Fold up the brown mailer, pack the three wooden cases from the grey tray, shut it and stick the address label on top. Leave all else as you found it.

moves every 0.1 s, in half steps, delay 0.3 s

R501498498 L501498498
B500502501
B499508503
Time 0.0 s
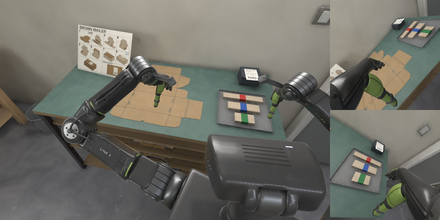C547 R611636384500600500548500588096t515488623i521606624m504606625r487607622l472604602e645620308 L496631395500600499452499412096t515512623i521394624m504394625r487393622l472396602e427622345

B497517507
B496525510
B495533513
B494540516
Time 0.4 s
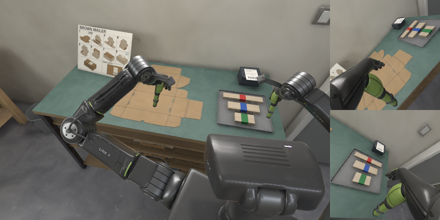C547 R609636385500600500548500588096t515488623i521606624m504606625r487607622l472604602e644620310 L493630395500600499452499412096t515512623i521394624m504394625r487393622l472396602e425622345

B493545518
B492550520
B491555522
B491558524
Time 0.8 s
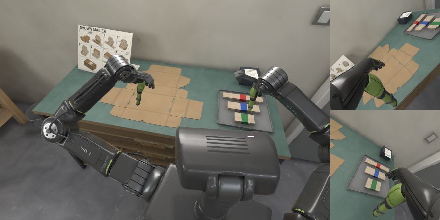C547 R585636395500600500543500590096t515488623i521606624m504606625r487607622l472604602e623620321 L469631399500600499457499410096t515512623i521394624m504394625r487393622l472396602e403622345

B491559524
B490560525
B490560524
B491559524
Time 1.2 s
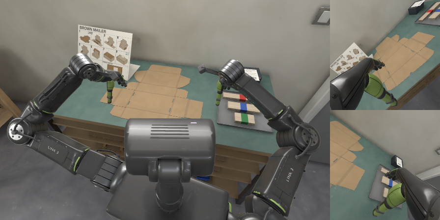C547 R556636405500600500537500593096t515488623i521606624m504606625r487607622l472604602e603620332 L440631402500600499463499407096t515512623i521394624m504394625r487393622l472396602e382622344

B492557523
B492552521
B492547519
B493542517
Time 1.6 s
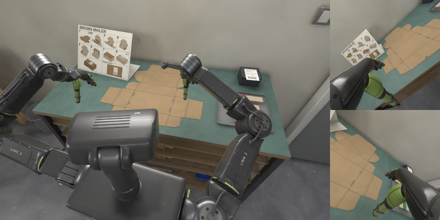C547 R521636414500600500530500595096t515488623i521606624m504606625r487607622l472604602e573620345 L406631403501600499470499405096t515512623i521394624m504394625r487393622l472396602e352622341

B495535514
B496529512
B497521509
B498512505
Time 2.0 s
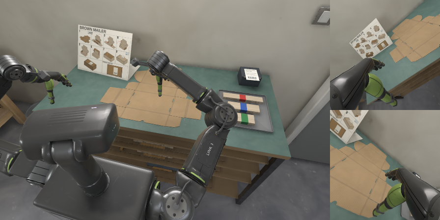C547 R494636420501600500525500597096t515488623i521606624m504606625r487607622l472604602e548620354 L379631402501600499475499403096t515512623i521394624m504394625r487393622l472396602e328622337

hold
hold
hold
hold
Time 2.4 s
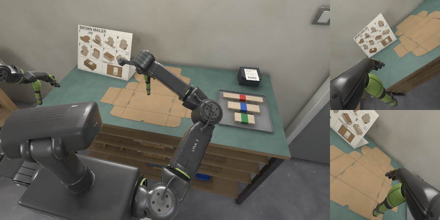C547 R483636422501600500523500597096t515488623i521606624m504606625r487607622l472604602e537620358 L369631401501600499477499403096t515512623i521394624m504394625r487393622l472396602e317621334

hold
hold
hold
hold
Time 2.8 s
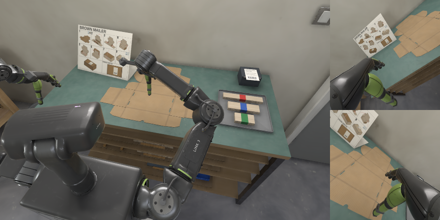C547 R484636421500600500523500597096t515488623i521606624m504606625r487607622l472604602e537620358 L370631401500600499477499403096t515512623i521394624m504394625r487393622l472396602e317622334

R501496498
R501486498e497488501 L501486498e500490500
R501470498e500472500 L501470498e500474500
R502460496e500462500 L501458498e500464500
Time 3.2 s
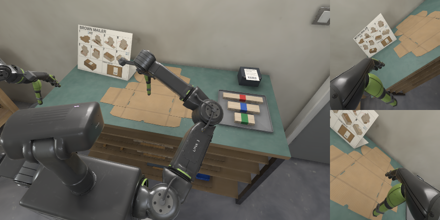C547 R483636421500600500523500597096t515488623i521606624m504606625r487607622l472604602e537620358 L369631401500600499477499403096t515512623i521394624m504394625r487393622l472396602e316622334

R502462496e500462500 L501460498e500464500
R501470498e499470502 L501470498e499474502
L502484496
hold
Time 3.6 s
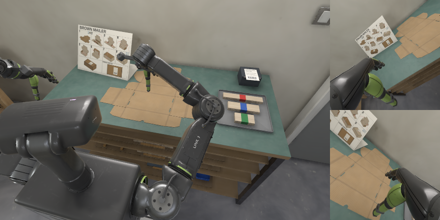C547 R483630421500600500523500597096t515488623i521606624m504606625r487607622l472604602e536614358 L369624401500600499477499403096t515512623i521394624m504394625r487393622l472396602e317617334

hold
L503496499
hold
hold
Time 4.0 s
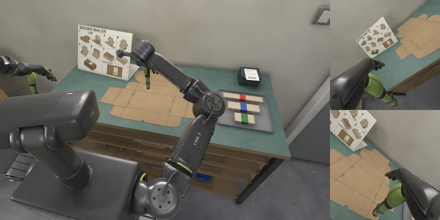C547 R483627422500600500523500597096t515488623i521606624m504606625r487607622l472604602e536611358 L369622401500600499477499403096t515512623i521394624m504394625r487393622l472396602e316613334

L498498499
L490502506500496496500
L481508515499492493500
L472516524500490491500
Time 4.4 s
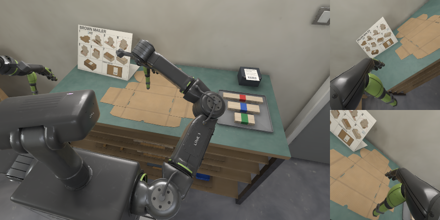C547 R483627422500600500523500597096t515488623i521606624m504606625r487607622l472604602e536611358 L369622402500600499477499403096t515512623i521394624m504394625r487393622l472396602e317613334

L465524532500490487500
L462536539498488486500
Re500500500 L465548545497486485500e503572524
R504498497 L475558552495488484500e509578534
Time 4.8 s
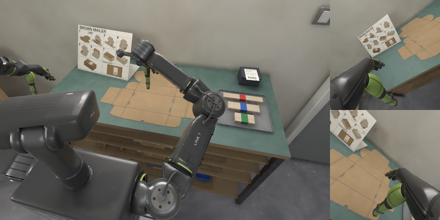C547 R483627421500600500523500597096t515488623i521606624m504606625r487607622l472604602e536611358 L364625406507600499483500402096t515512623i521394624m504394625r487393622l472396602e316618336

L491568561494490486500e521582547
L509576565490494488500e534580560
L532578569489498492500e545576569
L554576569491500495500e556566574
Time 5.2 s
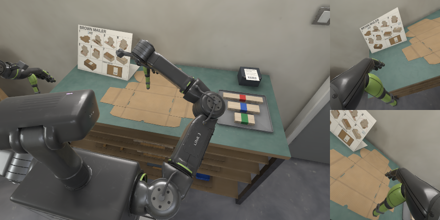C547 R483627421500600500523500597096t515488623i521606624m504606625r487607622l472604602e537611358 L358639419521598496492498400096t515512623i521394624m504394625r487393622l472396602e318639344

L573568567491504500500e566554577
L593558564491508504500e576540580
L606544557495512509500e581526578
L612532549498514512500
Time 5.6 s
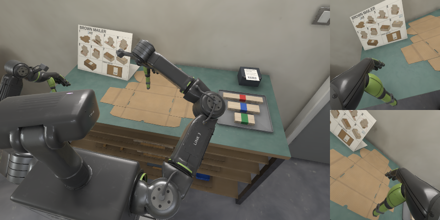C547 R483627422500600500523500597096t515488623i521606624m504606625r487607622l472604602e537611358 L367654433525596489492491401096t515512623i521394624m504394625r487393622l472396602e326650356

L612518540501512516500
L605504532504512518500
L594496524504512518500
L581492517505510516500
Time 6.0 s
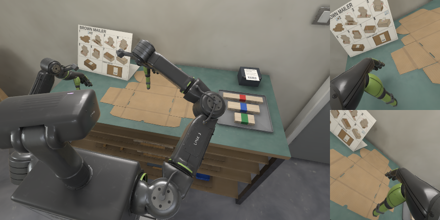C547 R483627422500600500523500597096t515488623i521606624m504606625r487607622l472604602e537611358 L389663446516597482483485403096t515512623i521394624m504394625r487393622l472396602e343657374

L567490510506508514500
L549490505506506510500
L530492502505504507500
L513494500
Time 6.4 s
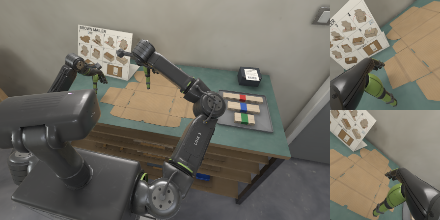C547 R483627422500600500523500597096t515488623i521606624m504606625r487607622l472604602e536611358 L408663451502599484477485404096t515512623i521394624m504394625r487393622l472396602e359654386

hold
L501498498
hold
hold
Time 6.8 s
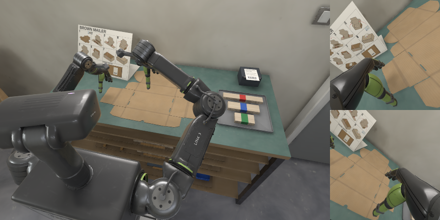C547 R483627421500600500523500597096t515488623i521606624m504606625r487607622l472604602e536611358 L413662453496599486476486404096t515512623i521394624m504394625r487393622l472396602e365652389

hold
hold
L503494495
hold
L502496496
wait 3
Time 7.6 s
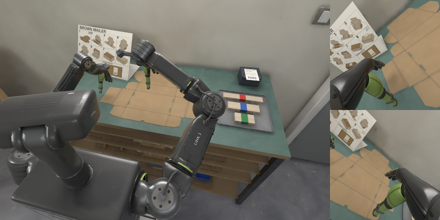C547 R483627422500600500523500597096t515488623i521606624m504606625r487607622l472604602e536611358 L413661452497599486476486404096t515512623i521394624m504394625r487393622l472396602e365652389

R499498497501500503500
R492500498501500507500
R485504499500500513500e502504501
R476508499498500521500e505504498
R468508497496502529500e508510497
R460508495495504536500e507514499
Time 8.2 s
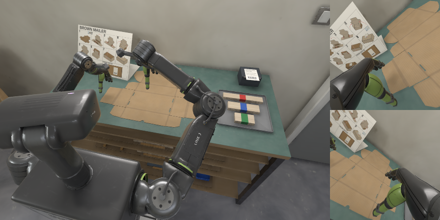C547 R482628422497600500523501597096t515488623i521606624m504606625r487607622l472604602e537611358 L413661452497599486476486404096t515512623i521394624m504394625r487393622l472396602e365652389

R454506494495506545500e509520500
R448504491491508552500e513522498
R443498488486510561500e513520498
R439488486481512567500e513524498
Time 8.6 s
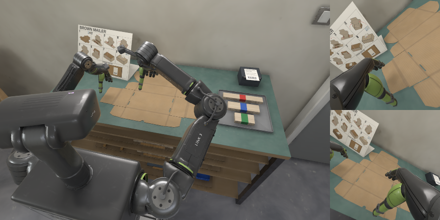C547 R471630421468595496524512596096t515488623i521606624m504606625r487607622l472604602e538614358 L413661452497599486476486404096t515512623i521394624m504394625r487393622l472396602e365652388

R439478486476516571500e513528498
R442466486468520578500e517528493
R448452487463520584500e517532493
R458440489453522590500e518534491
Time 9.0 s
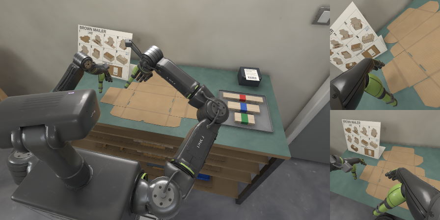C547 R456627418427567489521537590096t515488623i521606624m504606625r487607622l472604602e541619357 L413661452497599486476486404096t515512623i521394624m504394625r487393622l472396602e365652388

R475430496444526595500e519534490
R493422505437526596500e516536490
R512418515429524601500e517540489
R534420526421522603500e518536487
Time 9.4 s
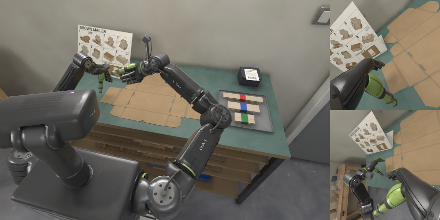C547 R446615416401513490502570572096t515488623i521606624m504606625r487607622l472604602e544624356 L413662452497599486476486404096t515512623i521394624m504394625r487393622l472396602e365652388

R552424538416518605500e516534486
R564434549414514609500e509534491
R572446556415510607500e502534496
R576464562416506605500e498530499
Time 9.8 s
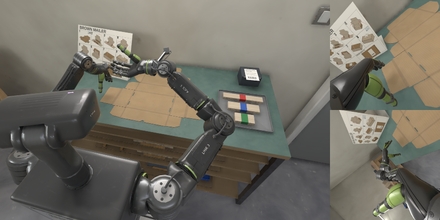C547 R451595423420444522450582528096t515488623i521606624m504606625r487607622l472604602e548631354 L413661452497599486476486404096t515512623i521394624m504394625r487393622l472396602e365652388

R572486565418504602500
R567506566419502600500
R555524563422500594500
R533536558426498586500e475514518
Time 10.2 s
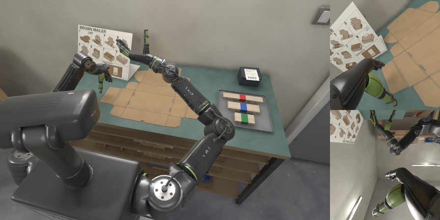C547 R470584440483438576402516491096t515488623i521606624m504606625r487607622l472604602e549638353 L413662452497599486476486404096t515512623i521394624m504394625r487393622l472396602e365652389

R505538547432498575500e467506524
R482540538433496564500e460500529
R482548531433498555500e462502525
R508568524430506552500
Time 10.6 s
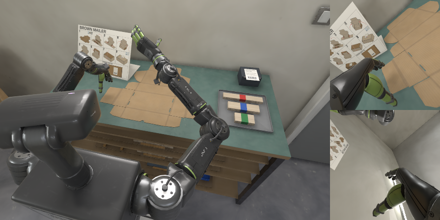C547 R479592453506483598410456498096t515488623i521606624m504606625r487607622l472604602e546640355 L414661452496599486476486404096t515512623i521394624m504394625r487393622l472396602e365652389

R555588515427520545500
R597598501430530538500
R617600484436536532500
R618598469441538528500
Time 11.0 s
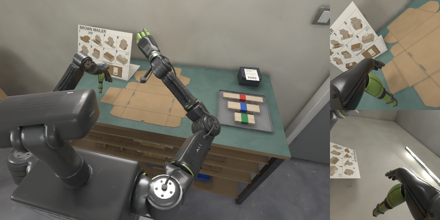C547 R481611461505546589439431539096t515488623i521606624m504606625r487607622l472604602e540641359 L413662452497599486476486404096t515512623i521394624m504394625r487393622l472396602e365652388

R610590458443538527500
R599584448447536524500
R590576441450534522500
R579564435454534519500
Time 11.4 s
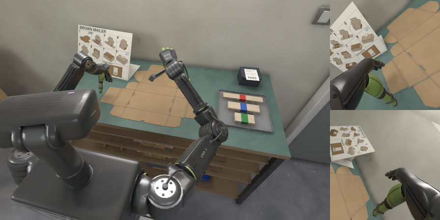C547 R506635455510582556470449581096t515488623i521606624m504606625r487607622l472604602e547643353 L414661452497599486476486404096t515512623i521394624m504394625r487393622l472396602e365652388

R566554433459532515500
R557546435461528514500
R549538440467524512500
R543530443470522509500
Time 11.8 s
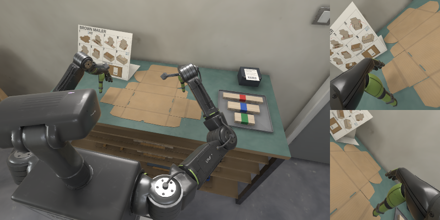C547 R523649443507597525496475597096t515488623i521606624m504606625r487607622l472604602e552645348 L414661452497599486476486404096t515512623i521394624m504394625r487393622l472396602e365652388

R534524448474520507500
R528518456478516507500
R521514464484512505500
R517510473487510504500
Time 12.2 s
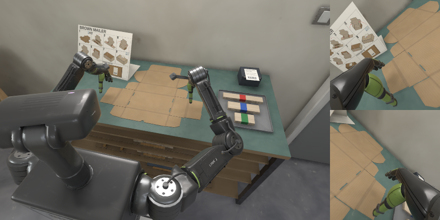C547 R534659427500600497517502599096t515488623i521606624m504606625r487607622l472604602e558645343 L414661452496599486476486404096t515512623i521394624m504394625r487393622l472396602e365652388

R510504480490506502500
R504500488
hold
hold
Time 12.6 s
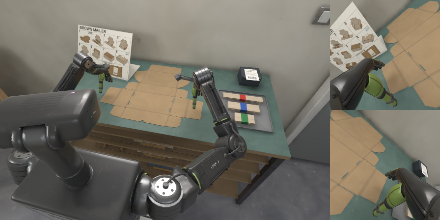C547 R538662422497599488524513596096t515488623i521606624m504606625r487607622l472604602e559646341 L414661452496599486476486404096t515512623i521394624m504394625r487393622l472396602e365652388

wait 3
R499496497
hold
R499496497500502500500
hold
hold
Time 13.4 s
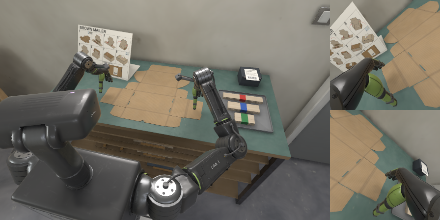C547 R538662421497599487524514596096t515488623i521606624m504606625r487607622l472604602e560646340 L414661452496599486476486404096t515512623i521394624m504394625r487393622l472396602e365652388

R507520531497500501500 L507520531
R517540563496498503500 L515542562497500501500
R519552575496498503500 L519554575495500502500
R519552571497500501500 L519554571
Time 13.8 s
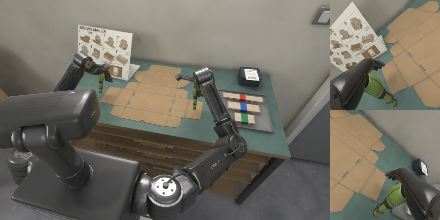C547 R538663423496599486525514596096t515488623i521606624m504606625r487607622l472604602e558646342 L414663455497599487476486404096t515512623i521394624m504394625r487393622l472396602e366652389

R514556550 L514556548500500500500
R509560527 L507560526
R503556508 L502556510502500501500
R500544500 L500546500
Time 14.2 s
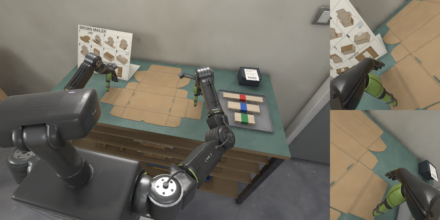C547 R542674437495598483524518595096t515488623i521606624m504606625r487607622l472604602e551646349 L418674469496598483476482405096t515512623i521394624m504394625r487393622l472396602e375650392

R498524499e501506498 L499524497
R499514497
L498516499
R500512500495500502500
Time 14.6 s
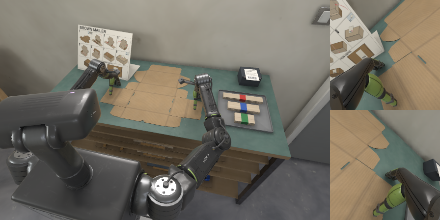C547 R542683439496599485524516596096t515488623i521606624m504606625r487607622l472604602e549650350 L418683471496599485476485404096t515512623i521394624m504394624r487393622l472396602e378654391

Lm500499501
Rm500502501
R497512492m501503501 L497512494m500498502
R492506471 L491506473
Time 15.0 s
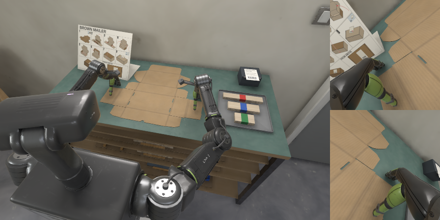C547 R542684440496599485524515596096t515488623i521606624m504605625r487607622l472604602e549650350 L418683471496599486476486404096t515512623i521394624m504395624r487393622l472396602e378655391

R487502448 L486500452m500498501
R483502433 L482500439e453520482
R483502428495498502500m500494502 L482500434m500506502
R483502428m500493502 L482500434m500506502
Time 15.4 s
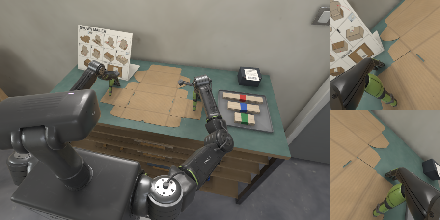C547 R542683437496599485524515596096t515488623i521606624m504612624r487607622l472604602e551650348 L418683468496599486476486404096t515512623i521394624m504388625r487393622l472396602e376656390

R483502433m500492502 L483500437496498500500m500507501
R482504434 L485500438m500507501
R483504433m500493501 L485500438
R484504431 L483498437m500504500
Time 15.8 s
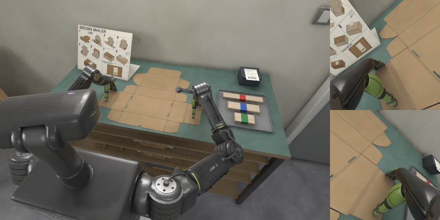C547 R538683421496599485523516596096t515488623i521606624m504609625r487607622l472604602e560655336 L414683454496599485476485404096t515512623i521394624m504391626r487393622l472396602e363662384

R484504431495498502500 L483498437
R481504432m499495501 L484498440
R481504432 L486498441
R483502433 L486498441498498499500
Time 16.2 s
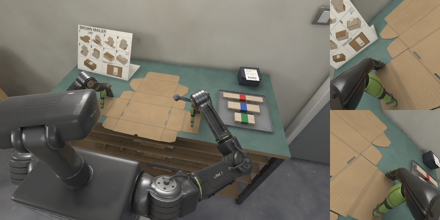C547 R535683409496599485523516596096t515488623i521606624m505607625r487607622l472604602e564656329 L411683442496599485477484404096t515512623i521394624m504395626r487393622l472396602e357665380

R485502438e519490460 L486498441m501500500
R490504459 L484500440
L487500443e467494476
Rm500497501 L492498467m500500501
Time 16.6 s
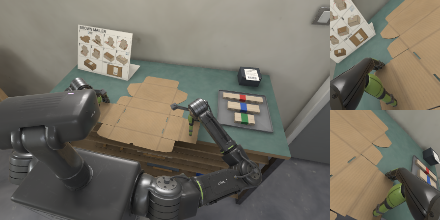C547 R532683395496599485522516596096t515488623i521606624m504605626r487607622l472604602e569656319 L408683429496599484477484404096t515512623i521394624m504396625r487393622l472396602e349667374

Rm501498500 L498498487
R500504496497498501500
L500500500m499501500
Rm501499501
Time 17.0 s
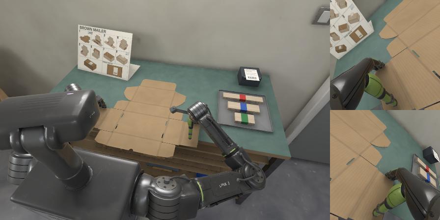C547 R531683392496599484522516596096t515488623i521606624m503605626r487607622l472604602e570655316 L406683420496599484478484404096t515512623i521394624m505394625r487393622l472396602e343666369

R498498499 L501496503
R495474509497496501500 L500476525503502499500
R491450518500490500500 L499458549508504497500
R487438502503482499500m500501500 L494466546510514494500m500499500
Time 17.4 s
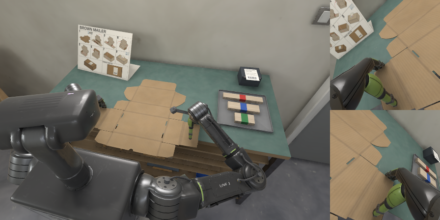C547 R531683392496599484522516596096t515488623i521606624m504605625r487607622l472604602e570655316 L406683420496599484478483404096t515512623i521394624m504394626r487393622l472396602e343666369

R481444476504472500500m499502499 L485486533511526492500
R477466454508468502500 L480494526514530490500
R473490443512466504500 L480496526514530490500
R474502441512466504500 L482498527513530489500
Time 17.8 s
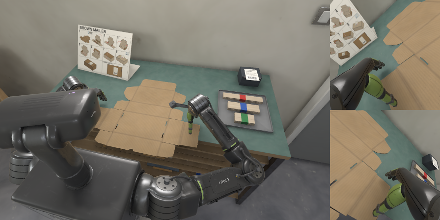C547 R529672392499599485508515599096t515488623i521606624m504605626r487607622l472604602e570651319 L405677430499599490466490406096t515512623i521394624m504394626r487393622l472396602e343663371

R476504442510466503500 L482498527513530489500
R474504441510466503500 L479498527513530489500
R474504441511466506500 L479498527513530489500
R473502443511466506500 L481498528513530489500
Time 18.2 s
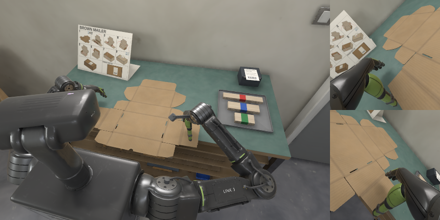C547 R524671381500600493486507599096t515488623i521606624m504606625r487607622l472604602e574650308 L401677436505600498447501415096t515512623i521394624m504394626r487393622l472396602e339663367

R472502445511468506500 L481498528512530490500
R469506457506468505500 L481498528512528490500
R464510470503466508500 L480498530513530489500
R459514479500466509500 L480500530514530490500
